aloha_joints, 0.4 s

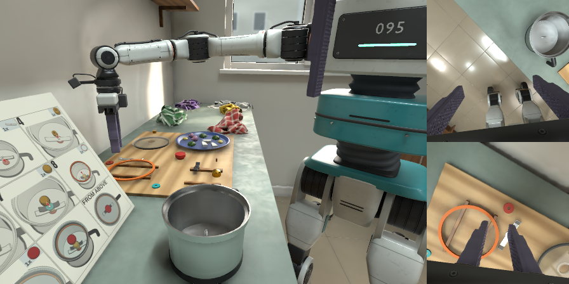R joints 83 68 -90 59 91 -84 25, 470 -591 74, 0 1 -100, -57 -82 0, 37. L joints 109 16 -84 80 -74 104 -112, 465 45 301, 0 0 -100, 0 -100 0, 128. Torso joints 379. Base. Camera 786 82 334, -71 -62 -33, -66 75 1
[1.899, 0.274, -1.464, 1.403, -1.286, 1.809, -1.961, 1.00, 1.453, 1.195, -1.573, 1.025, 1.596, -1.459, 0.430, 0.29, 0.379, 0.000, 0.000, 0.000]

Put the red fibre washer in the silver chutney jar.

[1.899, 0.273, -1.464, 1.402, -1.285, 1.810, -1.962, 1.00, 1.411, 1.083, -1.555, 0.737, 1.602, -1.413, 0.351, 0.29, 0.379, 0.000, 0.000, 0.000]
